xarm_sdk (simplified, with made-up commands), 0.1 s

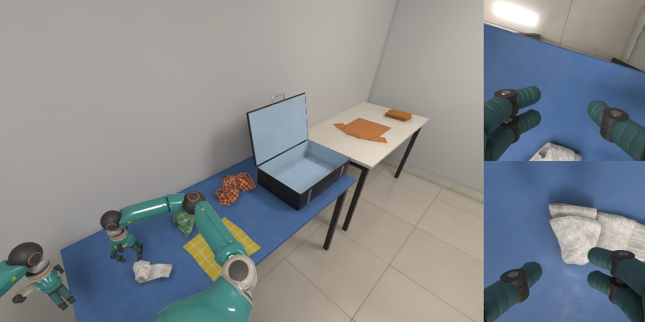R 522 11 133, 1 -1 -100, -42 -91 0, 39, tips 0 -28 145, 12 28 146, -12 28 146. L 462 232 203, 0 0 -100, 97 24 0, 40, tips 0 29 146, 12 -28 146, -12 -28 146. Base. Camera -232 22 1011, 63 -53 -56, -65 -76 -1
right.set_servo_cartesian([522.1, 10.6, 133.1, 179.8, -0.4, -24.6])
right.set_gripper_position(265)
right.move_thumb(0.0, -28.4, 145.2)
right.move_index(11.5, 28.3, 146.4)
right.move_middle(-11.5, 28.0, 146.3)
left.set_servo_cartesian([462.2, 232.0, 203.4, 179.8, 0.3, 103.6])
left.set_gripper_position(273)
left.move_thumb(0.0, 29.2, 145.5)
left.move_index(11.5, -28.4, 146.4)
left.move_middle(-11.5, -28.3, 146.4)
base.move(0.0, 0.0, 0.0)

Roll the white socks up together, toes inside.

right.set_servo_cartesian([523.7, 13.4, 123.1, 179.8, -0.4, -25.1])
right.set_gripper_position(266)
right.move_thumb(0.0, -28.7, 145.2)
right.move_index(11.5, 27.6, 146.3)
right.move_middle(-11.5, 27.8, 146.3)
left.set_servo_cartesian([462.4, 232.0, 203.3, 179.9, 0.3, 103.6])
left.move_thumb(0.0, 29.5, 145.4)
left.move_index(11.5, -28.7, 146.4)
left.move_middle(-11.5, -28.7, 146.3)
base.move(0.0, -0.1, 0.0)
